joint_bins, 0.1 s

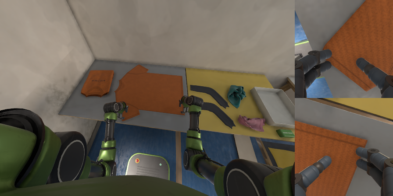R joints 4 7 95 17 -66 153, 573 -227 44, 0 0 -100, -94 -35 0, 42, tips 0 -31 145, 12 29 147, -12 29 147. L joints 11 -11 114 21 -69 148, 451 257 44, 0 0 -100, 94 -33 0, 42, tips 0 30 145, 12 -29 146, -12 -29 146. Torso joints 660. Base. Head 8 56. Camera 103 10 854, 55 8 -83, 14 -99 0

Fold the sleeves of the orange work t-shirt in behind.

128 128 126 128 130 127 86 128 128 128 128 128 128 128 128 128 128 127 126 130 131 124 87 128 128 128 128 128 128 128 128 128 128 128 128 128 128 128
